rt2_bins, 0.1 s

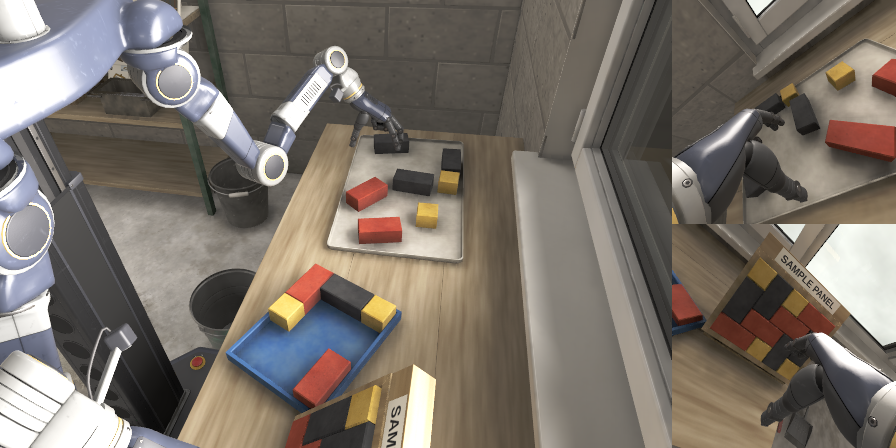R 340 -356 176, 0 0 -100, 100 0 0, 96, tips 15 -12 123, 21 106 124, 4 106 125, -13 107 122, -28 104 102. L 414 548 106, 0 -5 -100, -100 -7 0, 96, tips 15 12 123, 24 -106 124, 6 -106 125, -10 -40 66, -21 -39 59. Base. Camera 572 -522 775, -19 73 -66, 98 21 -4

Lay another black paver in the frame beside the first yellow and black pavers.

0 128 128 128 128 128 128 0 128 128 128 128 128 128 128 128 128 128 128 128 128 128 128 133 150 128 129 128 133 0 128 128 128 128 128 128 128 128 128 128 128 128 128 128 128 128 128 128
